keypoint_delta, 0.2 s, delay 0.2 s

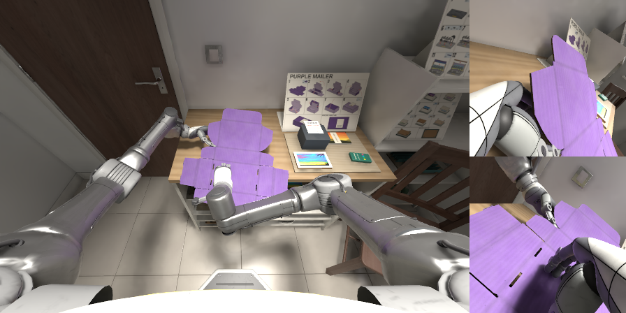R -58 633 388, 0 95 32, 1 -32 95, 75, tips 11 6 134, 24 97 135, 6 97 135, -11 97 131. L -81 578 565, 74 39 -55, -55 -12 -83, 25, tips 15 -31 134, 25 -72 135, 6 -72 135, -11 -73 131. Base. Head 0 50. Camera 1471, 0 77 64, 100 0 0

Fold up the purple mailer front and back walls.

R500497525501492434501530465t499496500i501507500m500507501r500504500 L506507501488507494495511499t499504501i500500500m500500500r500500500 B500500500 E501500
